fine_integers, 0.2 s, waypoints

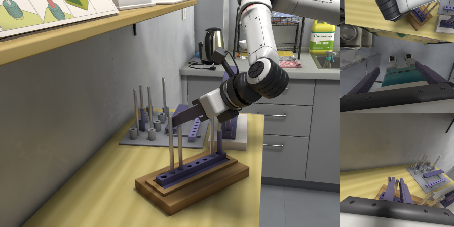R 567 -119 189, 64 -57 -51, -66 -75 0, 16. L 210 35 328, 0 0 -100, 0 -100 0, 128. Camera 600 649 493, -2 -94 -35, -100 4 -4
56730,-11884,18860,23050,-8718,13063,1627,21022,3453,32759,31415,-3,-9,12800

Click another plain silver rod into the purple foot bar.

56770,-12019,21261,23052,-8729,13047,1627,21020,3460,32734,31416,-1,-8,12800
